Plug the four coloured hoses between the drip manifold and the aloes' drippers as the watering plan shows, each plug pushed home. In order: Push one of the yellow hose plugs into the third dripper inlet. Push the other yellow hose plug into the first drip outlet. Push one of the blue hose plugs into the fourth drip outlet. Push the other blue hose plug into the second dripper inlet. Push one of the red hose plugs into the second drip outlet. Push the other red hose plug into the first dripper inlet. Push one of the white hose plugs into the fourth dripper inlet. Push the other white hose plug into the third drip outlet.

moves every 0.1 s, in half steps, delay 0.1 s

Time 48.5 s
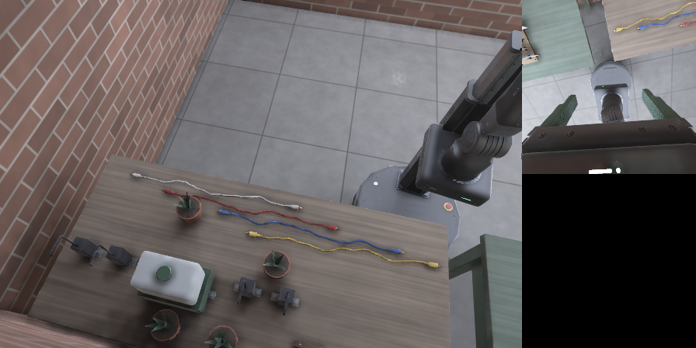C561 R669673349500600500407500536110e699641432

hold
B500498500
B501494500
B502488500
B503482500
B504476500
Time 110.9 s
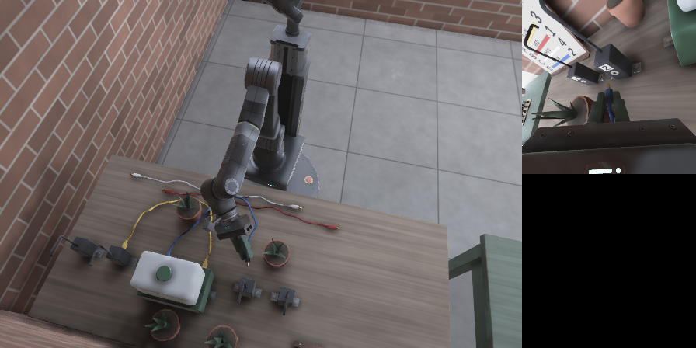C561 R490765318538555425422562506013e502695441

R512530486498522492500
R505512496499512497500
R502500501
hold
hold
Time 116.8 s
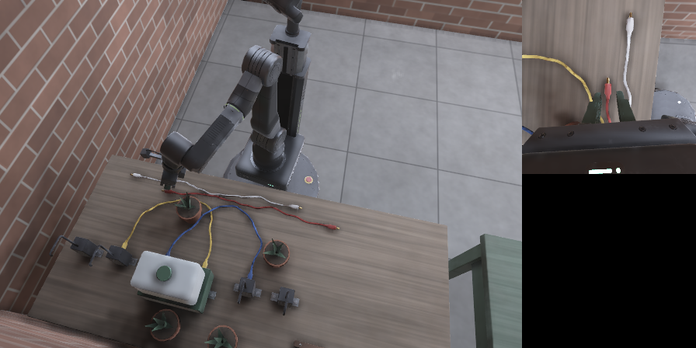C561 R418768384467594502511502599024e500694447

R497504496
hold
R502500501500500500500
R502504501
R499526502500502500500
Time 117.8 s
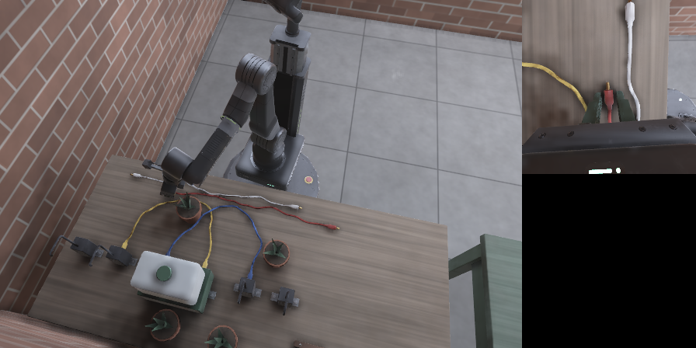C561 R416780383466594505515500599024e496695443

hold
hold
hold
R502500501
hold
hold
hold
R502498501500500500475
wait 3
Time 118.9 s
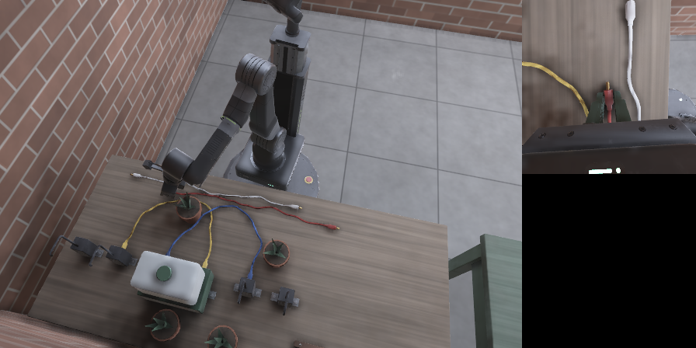C561 R416780383466594505515500599013e497695443

hold
hold
R503486506497500496500
R505462516493502492500
R517446527484506487500
R533446532476510482500
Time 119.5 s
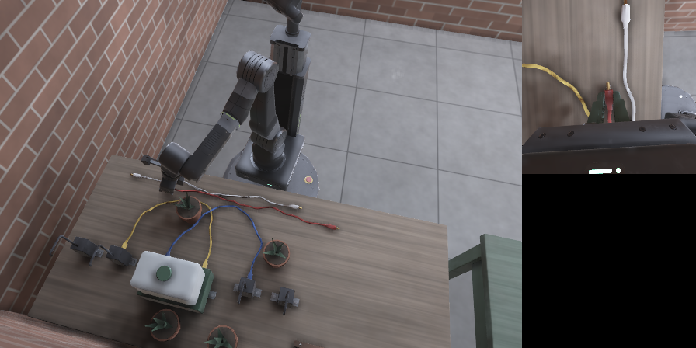C561 R417775385470595502516503599013e498694445

R558452523474510486500
R585458503475510491500
R601466482483506498500
R603474465491502500500
R599480452499498502500
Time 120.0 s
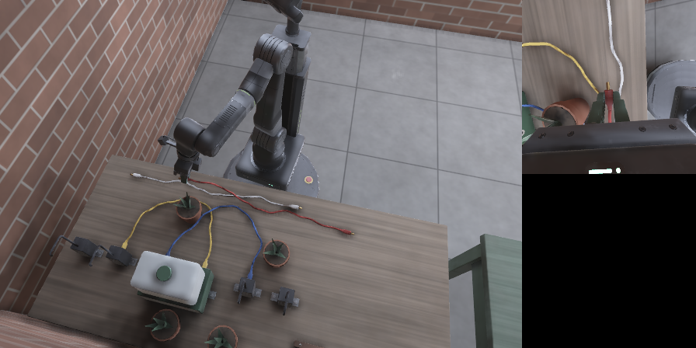C561 R439763385477596484524522595013e511693465

R593486442504492505500
R582488433509484505500
R568490430512474502500
R548492428516466500500
R530494432516464500500
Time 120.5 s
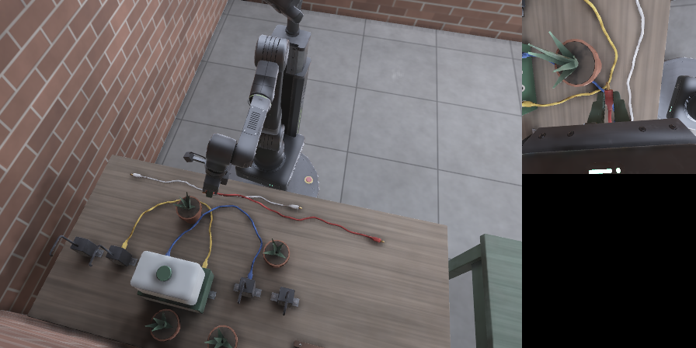C561 R458760370476596488509515598013e509693463

R517496436515464501500
R509496441515464501500
R502496442514464503500
R495498443514464503500
R490500444511464504500
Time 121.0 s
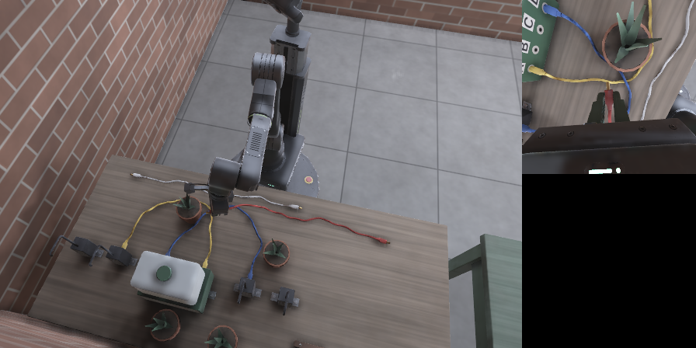C561 R461759352477597495473499596013e505694442

R486502447509462505500
R483504447506462506500
R480508448503462506500
R477512451500462504500
R477516455495462504500
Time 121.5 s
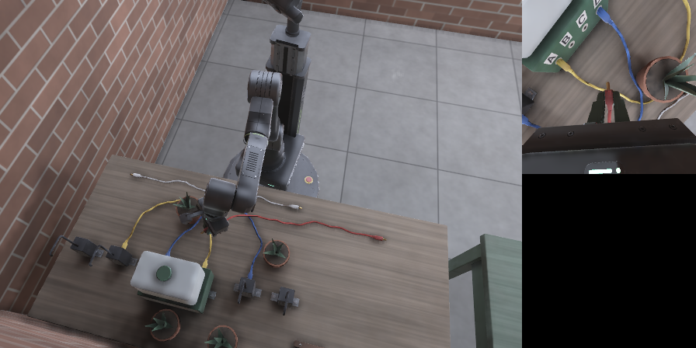C561 R457761339475597493444492583013e503697431

R476520460492462502500
R477522462490462501500
R476524464491462500500
R479524468491462500500
R481522472491462500500
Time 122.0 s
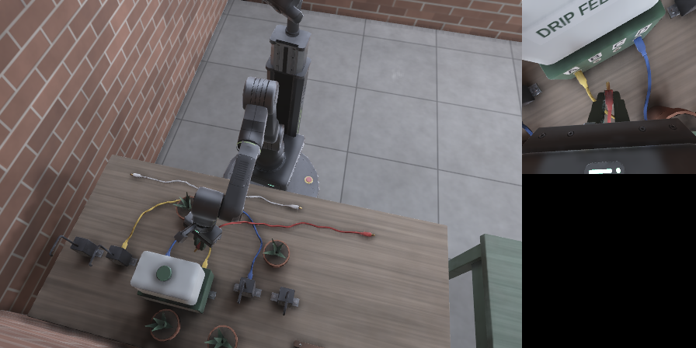C561 R451767328479595478419496558013e500699425

R483520477492462498500
R486516481495462497500
R490512485496462498500
R494508490496470498500
R497502496498484499500
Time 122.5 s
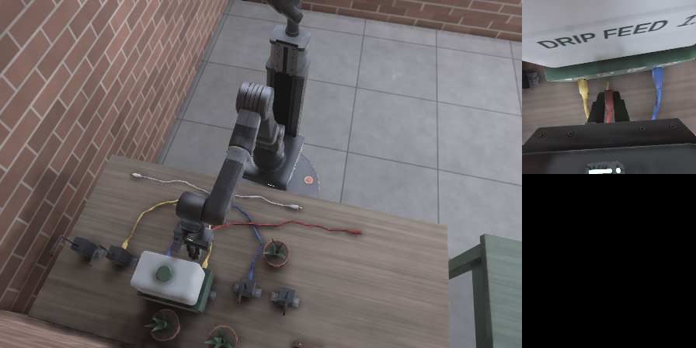C561 R447772322492594467403500525013e495701421

hold
hold
R502498501
hold
hold
hold
R501498503
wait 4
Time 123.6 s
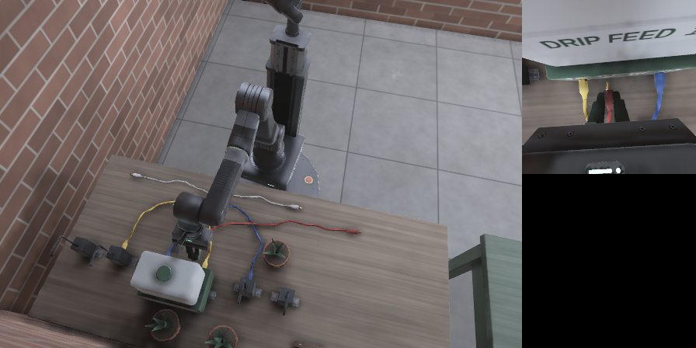C561 R447772322492594467403500523013e495701421

R498500499
R497500496
R497500494
R498498492
R499498490
R500498488
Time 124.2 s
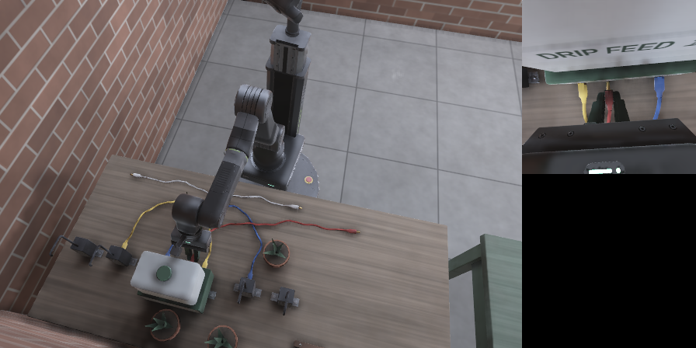C561 R446772320492594467403500523013e495702419

R499498490
R498500495
hold
hold
R499500493497500501500
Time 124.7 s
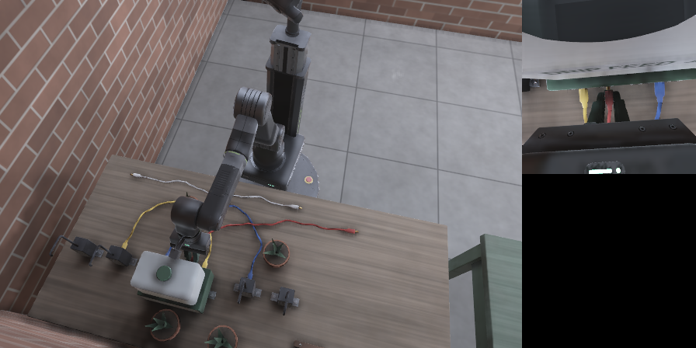C561 R446772318492594467403500523013e494703418

R498500487
R497502480497500501500
R496502475495500502500
hold
R497502485
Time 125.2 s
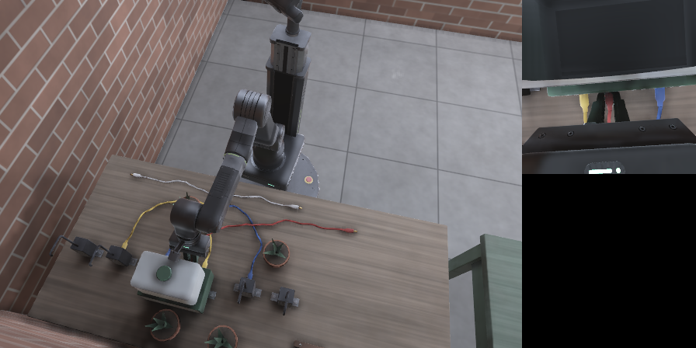C561 R445772316492594467403500523013e494703416

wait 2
R501500494497500501500
R503500504500500500500
hold
R503500504
hold
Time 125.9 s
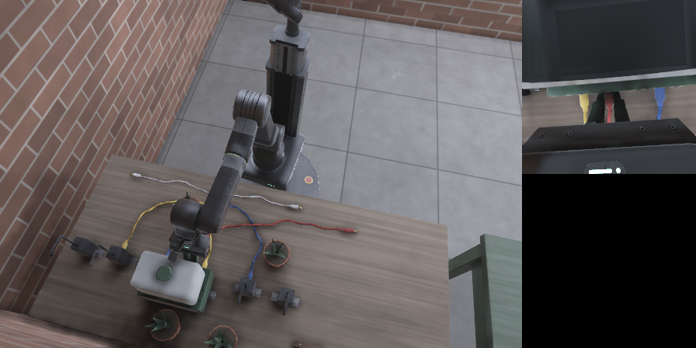C561 R445772316492594467403500524013e494703416

hold
R503500504500500500512
hold
hold
hold
hold
